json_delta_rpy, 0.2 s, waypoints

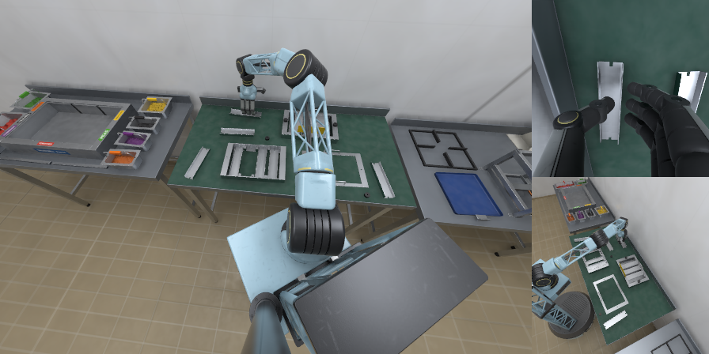R 919 -166 68, 0 0 -100, -80 59 1, 18, tips 0 -22 176, 30 20 178, 0 19 178, -30 19 178. Base. Camera 1 173 837, 46 -23 -86, -44 -90 0

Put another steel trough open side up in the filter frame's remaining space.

{"arm": {"position": {"x": 2.8, "y": 7.6, "z": -19.2}, "thumb": {"thumb_x": 0.0, "thumb_y": -0.7, "thumb_z": 0.1}, "index": {"index_x": 0.0, "index_y": 0.5, "index_z": 0.2}, "middle": {"middle_x": 0.0, "middle_y": 0.5, "middle_z": -0.6}, "ring": {"ring_x": 0.0, "ring_y": 0.1, "ring_z": -0.1}}}
